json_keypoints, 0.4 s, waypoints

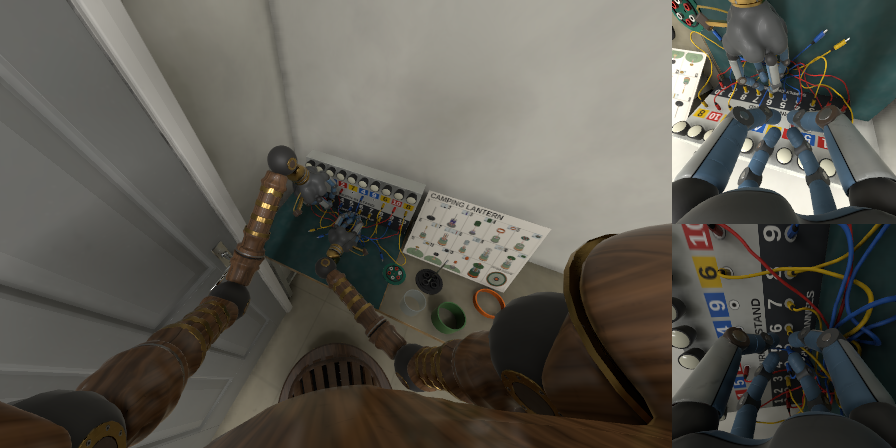R 692 -205 80, 80 -59 -12, 35 62 -70, 26, tips 0 -23 179, 23 0 179, 0 23 179, -23 0 179. L 691 -84 254, 21 -44 -87, -15 86 -48, 20, tips 0 20 179, 20 0 179, 0 -20 179, -20 0 179. Base. Head -10 54. Camera 108 -13 905, 57 -11 -81, -18 -98 0
{"right": {"points": [595.5, -134.9, 95.3, 683.6, -219.5, 96.6, 699.6, -190.8, 64.3], "thumb": [0.0, -22.8, 178.6], "index": [23.2, -0.3, 178.9], "middle": [-0.2, 22.9, 178.7], "ring": [-22.9, 0.1, 179.2]}, "left": {"points": [665.5, -31.1, 357.9, 688.2, -67.2, 244.0, 694.3, -101.7, 263.1], "thumb": [0.0, 19.8, 178.9], "index": [19.8, 0.5, 179.0], "middle": [0.2, -19.7, 179.2], "ring": [-19.5, 0.0, 179.0]}, "base": [0.0, 0.0, 0.000], "head": [-0.183, 0.948]}

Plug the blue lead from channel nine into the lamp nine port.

{"right": {"points": [556.5, -115.0, 132.5, 643.4, -201.3, 142.4, 663.1, -169.6, 105.1], "thumb": [0.0, -27.2, 178.6], "index": [26.9, -0.3, 178.8], "middle": [-0.3, 26.8, 178.6], "ring": [-26.8, 0.1, 179.2]}, "left": {"points": [665.7, -31.0, 357.4, 688.4, -67.1, 243.5, 694.5, -101.5, 262.6], "thumb": [0.0, 20.5, 179.1], "index": [19.7, 0.7, 179.2], "middle": [0.2, -19.6, 179.2], "ring": [-19.4, 0.0, 179.0]}, "base": [0.0, -0.1, 0.000], "head": [-0.182, 0.947]}
